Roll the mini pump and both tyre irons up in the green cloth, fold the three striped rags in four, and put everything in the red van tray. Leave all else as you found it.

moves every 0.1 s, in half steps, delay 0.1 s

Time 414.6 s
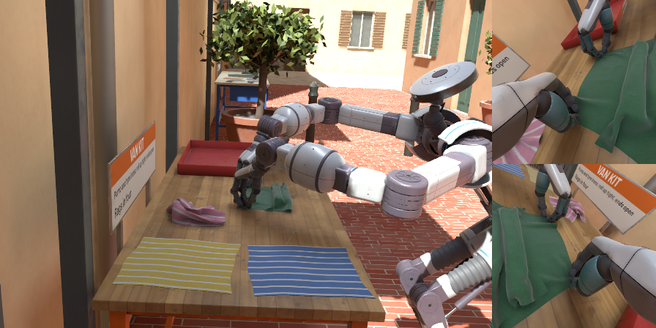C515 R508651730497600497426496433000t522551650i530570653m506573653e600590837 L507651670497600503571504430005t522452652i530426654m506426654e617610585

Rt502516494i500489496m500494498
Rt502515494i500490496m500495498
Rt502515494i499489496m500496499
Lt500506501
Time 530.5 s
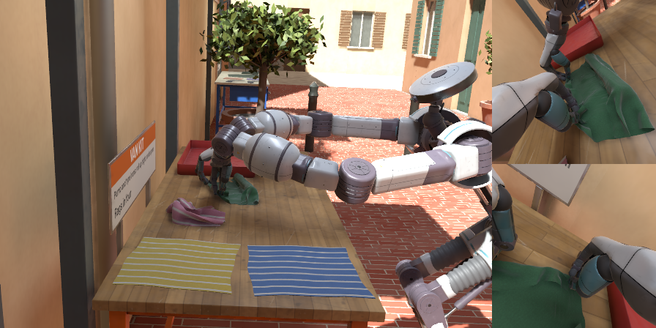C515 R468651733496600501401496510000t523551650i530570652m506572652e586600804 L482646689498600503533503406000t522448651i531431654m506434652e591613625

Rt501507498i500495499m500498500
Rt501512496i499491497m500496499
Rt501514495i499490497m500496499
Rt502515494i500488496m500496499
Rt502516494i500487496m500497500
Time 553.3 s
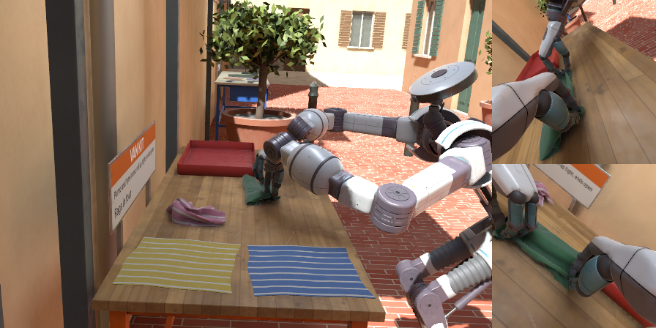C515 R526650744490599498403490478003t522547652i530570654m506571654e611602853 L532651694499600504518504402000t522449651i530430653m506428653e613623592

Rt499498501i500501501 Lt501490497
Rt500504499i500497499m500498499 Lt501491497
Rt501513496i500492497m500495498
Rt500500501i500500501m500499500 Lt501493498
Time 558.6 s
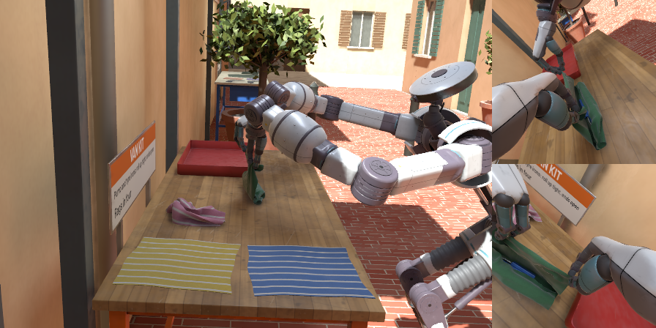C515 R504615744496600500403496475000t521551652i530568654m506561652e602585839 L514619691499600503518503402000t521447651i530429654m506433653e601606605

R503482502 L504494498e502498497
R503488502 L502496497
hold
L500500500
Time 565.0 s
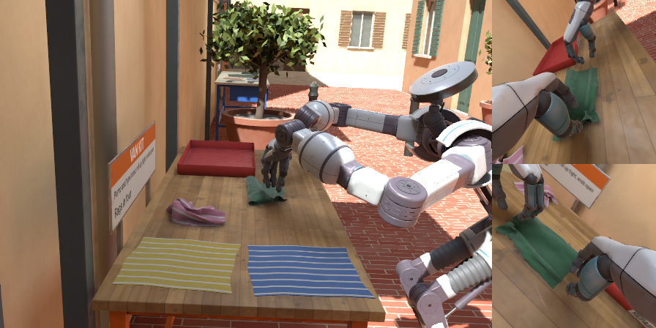C515 R536640749497600499404497474028t521534653i530582655m506582654e617597859 L532638690500600502549502413034t521469654i530415655m506415655e617616586

R478488493t500499500i500501500m500501500 L481494511497470500500t500501500i500499500m500499500
R473488492501498498500t500496500i500504500m500504500e485488483 L481494511498470499500t500504500i500497500m500497500e491484505
R472490491501496498500t500499500i500501500m500501500e485488483 L481494511500470500500t500501500i500499500m500499500e491484505
R469490491501496498500t500496500i500504500m500504500e484492482 L483496512499470502500t500504500i500496500m500496500
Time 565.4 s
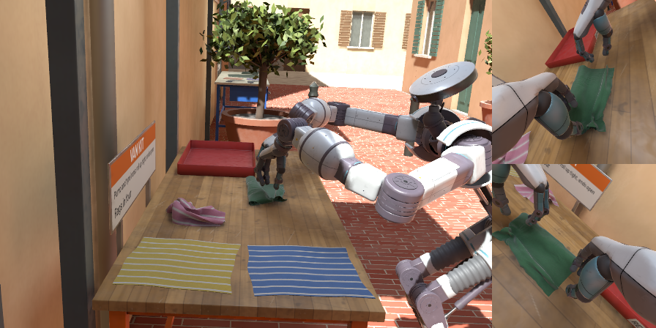C515 R531637747498600500404499471034t521531653i530586655m506586654e613595856 L528637692500600501568501427040t521472654i530412655m506412655e615613588

R467492490500496500500t500499500i500501500m500501500 L483496512499470502500t500501500i500499500m500499500
R467494490500496500500t500495500i500504500m500504500 L484500510499470502500t500503500i500497500m500497500
R470498489t500493500i500506500m500506500 L484500510499470502500t500501500i500499500m500499500
R472500491500498500500 L485500509500468500500t500504500i500496500m500496500
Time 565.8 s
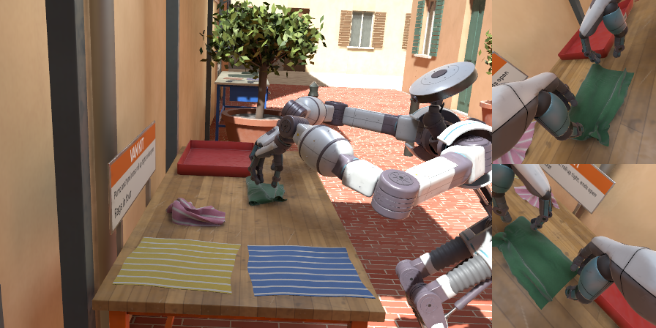C515 R524636745499600501405500469043t521526653i530590655m506590654e610595851 L524637694500600500583500444045t521474654i530409655m506409655e612612590

R475500490500496500500 L487500510500470500500t500501500i499500500m500500499
R475502490500496500500 L486502512499470502500t500504500i500497500m500497500
R473504492500496500500 L486502512499470502500t501501500i500499500m500499500e482488519
R476506491500496500500e491496488 L486504512500470500500t501504500i500496500m500496500
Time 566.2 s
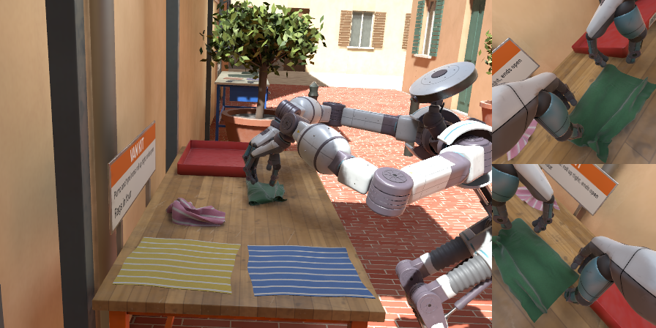C515 R518637743500600501406500466050t521523653i530593655m506593654e606595847 L521637697500600500594500465051t521477654i530406655m506406654e608610594

R476506491500496500500 L486504512500470500500t500501500i500499500m500499500
R475506490499496502500 L487506510499470502500t500504500i500497500m500497500
R476512491499496502500 L487508510499472502500t500506500i500494500m500494500
R481510492500496500500 L490506510499476502500t500509500i500491500m500491500
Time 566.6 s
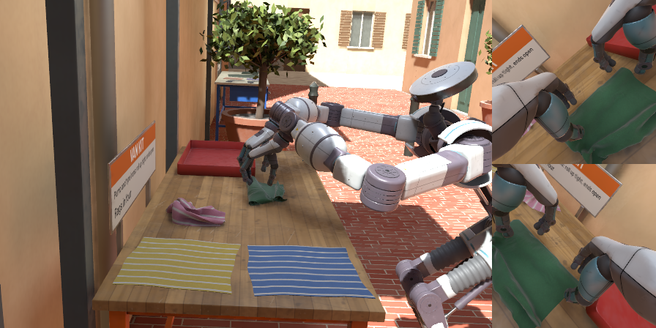C515 R513638741500600500407500463050t521523653i530593655m506593654e604596844 L518638699500600500599500487059t521482654i530402655m506402654e605610600

R487508494 L492504507500484500500t500508500i500493500m500493500
L496502505500492500500m500496500
R498500499
Li500499500
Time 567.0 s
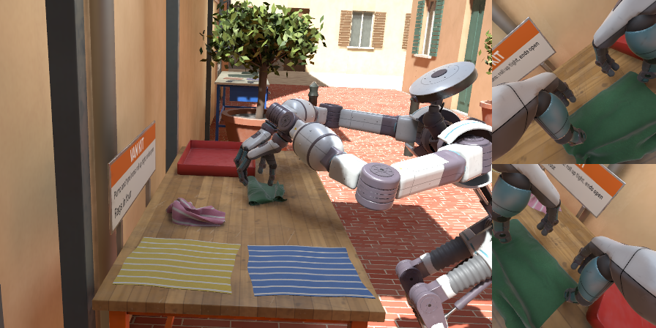C515 R511639740500600500407500462050t521523653i530593655m506593654e603596843 L517639700500600500600500495073t521489654i530396655m506395654e603610602

R500500500
R500502500 L500502500
R500506500 L500506500
R500510500 L501512498
R500518500 L501520498
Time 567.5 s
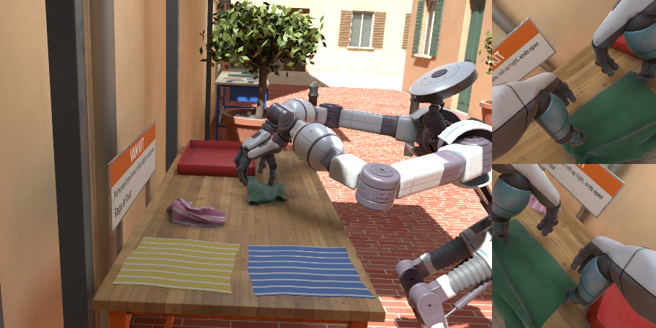C515 R511640740500600500407500462050t521523653i530593655m506593654e603597843 L517639700500600500600500495074t521489654i530395655m506395654e603611602

R500522497 L500526500
R500524497 L500528500
R500524497 L500528500
R500526500 L500528497
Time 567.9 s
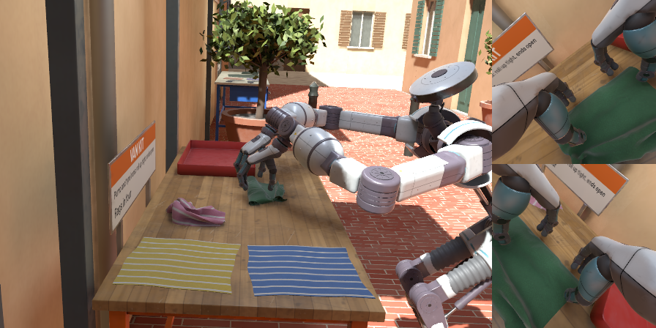C515 R511645740500600501407500462050t521523653i530593655m506593654e603599843 L517645700500600500600500495074t521489654i530395655m506395654e604614602

R500524500 L501526498
R498518499e502502501 L500522500e501502498
R500512497 L500516500
R501506498
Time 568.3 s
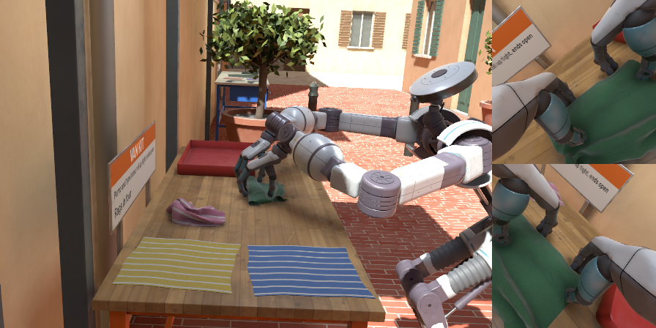C515 R511649740500600501407500462050t521523653i530593655m506593654e603601843 L517650700500600500600500495074t521489654i530395655m506395654e604615601

hold
hold
Rt500504500i500498500m500498500 Lt500499500i500501500m500502500
Rt500503500i500499500m500499500 Lt500501500i500499500m501500500
Rt501507499i500496499m500498499 Lt500495500i500503500m500502500
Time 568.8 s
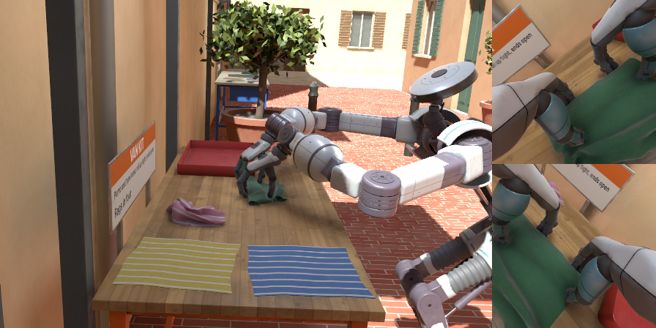C515 R511650740500600500407500462047t521525653i530592655m506592654e603601843 L517651700500600500600500495073t521489654i530395655m506396654e604615601

Rt501511498i500493499m500497499 Lt501490500i500506500m500503500
Rt501513498i500492499m500496499 Lt501487499i500508499m500504499
Lt500488499i500508499m500506499
Rt500507499i500495499m500496500 Lt500489498i500508499m500507499
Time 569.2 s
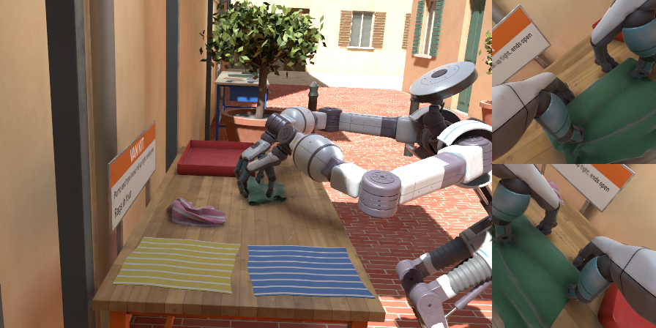C515 R511650740500600500407500462031t522535652i530586654m506589653e603601843 L517651700500600500600500495057t522479653i530402654m506400654e604615601

Rt500507499i500494499m500496500 Lt500491499i500508500m500507500
Lt500492499i500507500m500506500
Rt500508498i500493499m500497500 Lt500492499i500508499m500505500
Ri500492499 Lt500490499i500509499m500505500
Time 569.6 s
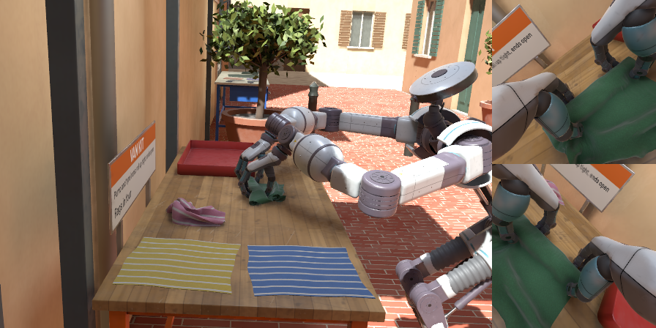C515 R511650740500600500407500463029t522536652i530586654m506585653e603601843 L517651700500600500600500495046t522474653i530407654m506408653e604615601

Rt500509498m500498500 Li500509499
Lt500489498i500510499m500503500
Ri500491498 Lm500503500
Rm500499500 Lt500488498i500511498m500503500
